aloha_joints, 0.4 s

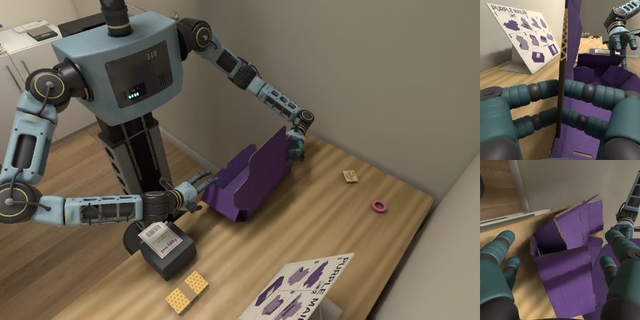R joints 41 50 -78 108 108 -39 -59, 341 -8 94, -12 83 -55, 15 56 81, 104, tips 19 -60 131, 19 60 131, -19 60 131, -19 -61 131. L joints 6 42 -12 66 138 -80 -20, 464 265 128, 31 -95 -3, -95 -31 -1, 0, tips 19 7 106, 19 -6 107, -19 -7 108, -19 6 107. Torso joints 768. Base. Camera 864 -390 865, -49 52 -70, 73 68 0
[0.110, 0.739, -0.214, 1.152, 2.402, -1.396, -0.350, 0.00, 0.019, 0.007, 0.106, 0.019, -0.006, 0.107, -0.019, -0.007, 0.108, -0.019, 0.006, 0.107, 0.714, 0.880, -1.368, 1.891, 1.879, -0.680, -1.027, 0.93, 0.019, -0.060, 0.131, 0.019, 0.060, 0.131, -0.019, 0.060, 0.131, -0.019, -0.061, 0.131, 0.768, 0.000, 0.000, 0.000]

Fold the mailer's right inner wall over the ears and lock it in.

[0.108, 0.739, -0.214, 1.149, 2.402, -1.397, -0.350, 0.00, 0.019, -0.001, 0.099, 0.019, 0.004, 0.100, -0.019, 0.004, 0.100, -0.019, -0.008, 0.091, 0.791, 1.041, -1.523, 2.033, 1.763, -0.441, -0.157, 0.93, 0.019, -0.060, 0.131, 0.019, 0.060, 0.131, -0.019, 0.060, 0.131, -0.019, -0.061, 0.131, 0.767, 0.000, 0.000, 0.000]
